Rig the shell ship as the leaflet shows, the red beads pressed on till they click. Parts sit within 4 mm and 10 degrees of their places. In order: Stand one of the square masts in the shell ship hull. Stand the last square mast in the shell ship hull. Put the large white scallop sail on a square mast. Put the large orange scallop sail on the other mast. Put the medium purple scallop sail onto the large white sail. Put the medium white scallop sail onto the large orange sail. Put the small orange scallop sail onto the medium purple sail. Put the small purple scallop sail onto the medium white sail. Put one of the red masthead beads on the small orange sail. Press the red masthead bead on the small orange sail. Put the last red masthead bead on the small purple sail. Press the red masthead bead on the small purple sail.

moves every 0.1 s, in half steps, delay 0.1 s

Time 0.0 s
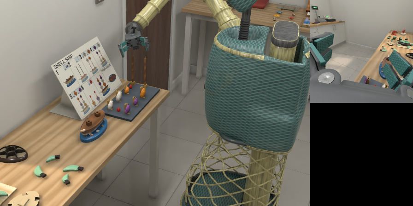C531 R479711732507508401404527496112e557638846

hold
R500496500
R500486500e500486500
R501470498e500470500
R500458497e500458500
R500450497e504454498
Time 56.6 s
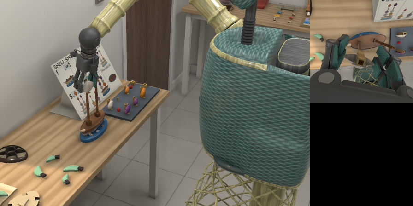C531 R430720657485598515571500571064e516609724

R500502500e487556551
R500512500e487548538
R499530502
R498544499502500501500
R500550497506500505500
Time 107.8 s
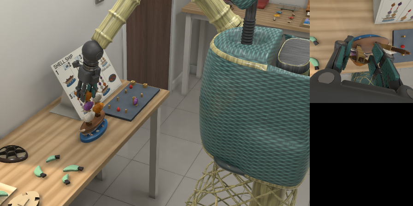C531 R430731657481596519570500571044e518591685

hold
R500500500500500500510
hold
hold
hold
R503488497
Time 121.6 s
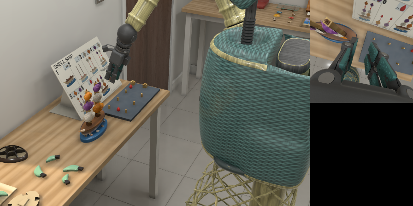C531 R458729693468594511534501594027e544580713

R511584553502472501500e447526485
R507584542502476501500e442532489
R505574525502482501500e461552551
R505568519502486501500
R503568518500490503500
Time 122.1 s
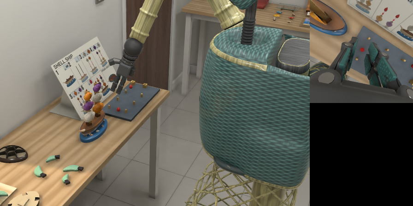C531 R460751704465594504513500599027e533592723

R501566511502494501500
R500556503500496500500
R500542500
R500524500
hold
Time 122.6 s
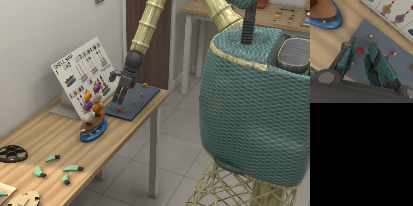C531 R460766706465594502508500600027e529608740

R501500498
R501498498502498501500
hold
R500500500500500500500
hold
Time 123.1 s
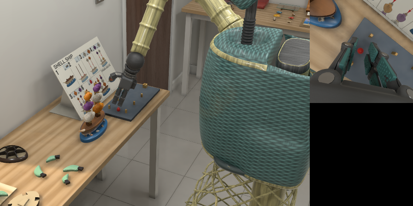C531 R461766707464593503507500600027e530608741

hold
R496510502
R491526505
R488534506
R487536503
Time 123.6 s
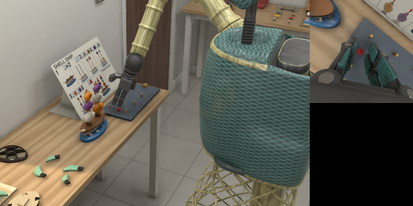C531 R459771707464593503507500600027e527613743

R489530501
R492524501
R494516501
R498506499500500500500
R498502499
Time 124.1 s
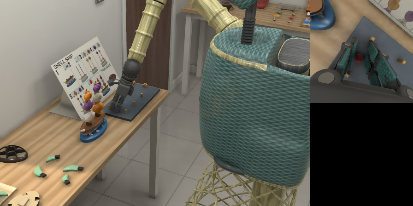C531 R457776707465593503507500600027e524618745

R498502499500500500473
hold
hold
hold
hold
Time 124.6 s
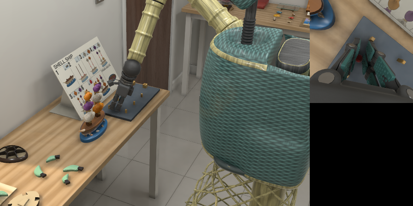C531 R457776707465594503507499600016e524618745

R498484499499502502500e504480488
R500462497499506502500e511458473
R503436487500510500500e518434453
R506418471501514498500e522418432
R505410453501518498500e520412416
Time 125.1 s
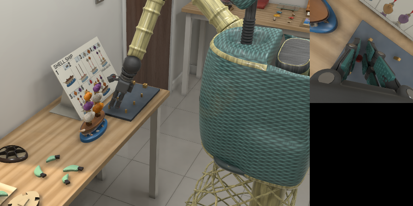C531 R457766706464593504513500599016e527606736

R506412435500520500500e519416410
R508420424500520500500e518428411
R506426417498518499500e520438416
R503430414498518499500e519448423
R497432412500518500500e517458434
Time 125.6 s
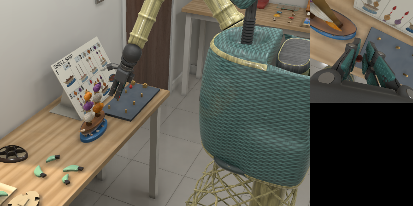C531 R459742685466593511532500595016e533587713

R488432410500518500500e514468445
R479434415498518499500e509478454
R464436417498520499500e502488460
R452440420500522500500
R440444428500522500500
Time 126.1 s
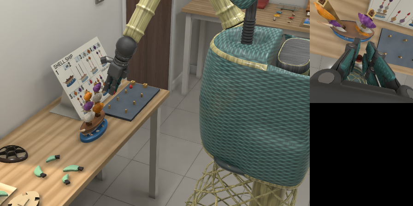C531 R452725661469593518550500587016e535581699

R429448435500524500500
R429462455499526502500
R434480480499526502500
R446494500499522502500
R463504514500516500500
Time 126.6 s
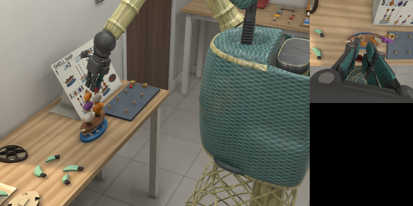C531 R435716651474594524568500573016e526585691

R480506515502510501500
hold
hold
hold
hold
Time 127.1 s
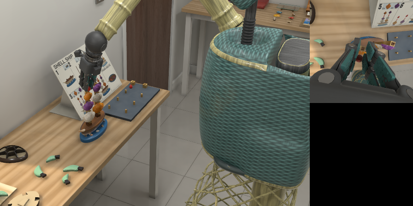C531 R432717653475593526571500570016e524586690

hold
R494500511
R488500521
R485500524498498499500
R486500520
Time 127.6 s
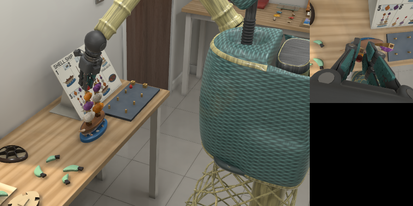C531 R430717657475593525571500571016e524588693

R493504512
R497506503
R498504499
hold
hold
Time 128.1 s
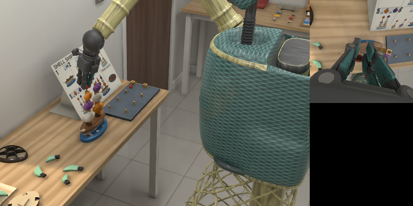C531 R429718658475594525571500571016e523589694

R502500501
R503502500500500503500
R501504498
R501504498
R500506500
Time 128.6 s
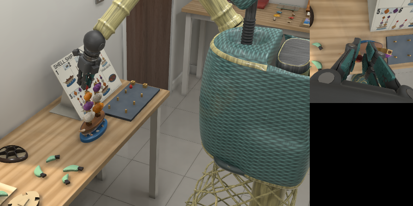C531 R429718658474593525571501571016e523588693

R500506500
R500506500
hold
R500502500
hold
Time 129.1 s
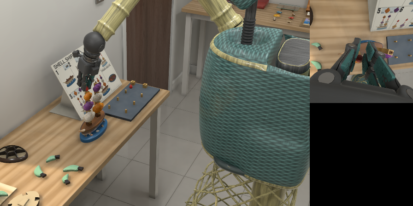C531 R429720658474593525571500571016e522589693

hold
hold
R500500500
R500502500500500500510
hold
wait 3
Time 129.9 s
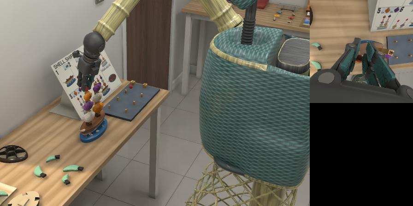C531 R429720658474593525571500571023e522589693

hold
R504498498
R514490486
R525480476
R519484480
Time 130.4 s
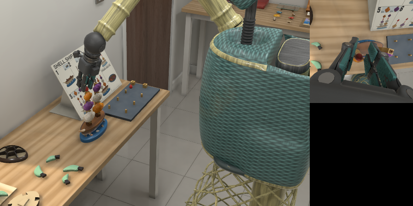C531 R431719657474593525571501571026e524587692

hold
hold
R499500502500500500474
R502498501500500500500
hold
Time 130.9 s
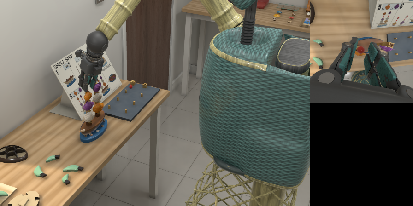C531 R432717655474593525571501571018e525586691

hold
R498502499
R500506497
R501510498
R500514500
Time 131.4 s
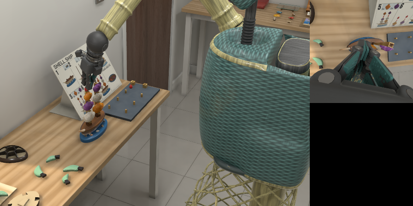C531 R433718655474593525571500571000e524587691

R499516502e492504491
R499522502e489506491
R499530502e485510493
R499534502e484514495
R500540503e481516495
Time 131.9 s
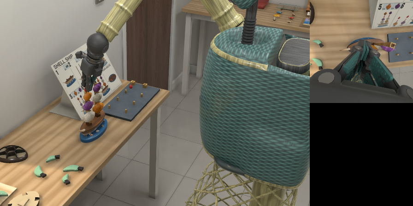C531 R432719655472593526571501571000e524587689

R499544504e478518498
R499546504e477520499
R499548504e477522502
Re476522504
hold
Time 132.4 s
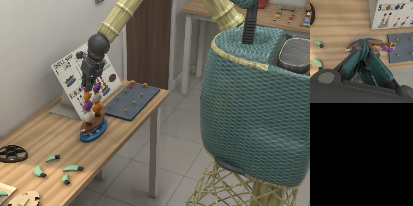C531 R432719655471592526571502571000e524586688

hold
R499538504
R500528503
R500518503
R502506501499500494520
R500494500
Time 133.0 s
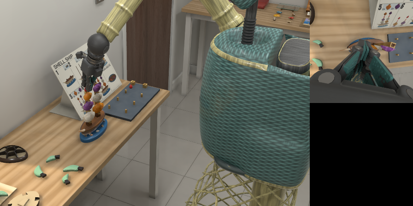C531 R432719655473593526571501571000e524587690

R500482500
R499468504498492499500
R500458513500486500500
R505458535500480500500
R513466554500474500500
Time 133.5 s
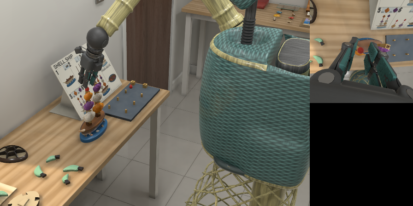C531 R433712657473593524565500576026e529585699

R521486576499472502500e549496586
R529508591499472502500
R534524597500476500500
R534532595500480500500
R535540593502482501500
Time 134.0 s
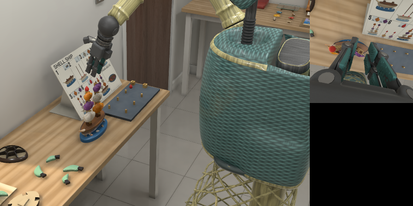C531 R439712680467593516545501589026e542586724

R535544590503484500500
R536546589501486498500
R535546590500486500500
R535546590500484500500e540528568
R535546590502484501500e541532567
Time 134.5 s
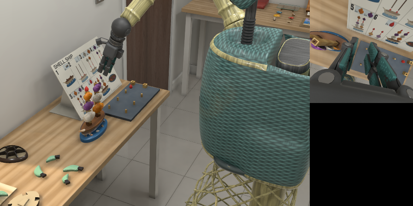C531 R449724705465593510531501595026e552594744

R533544586502484501500e543538568
R533546589500484500500e547544572
R532546591500482500500
R533548589503480500500
R532548588503480500500
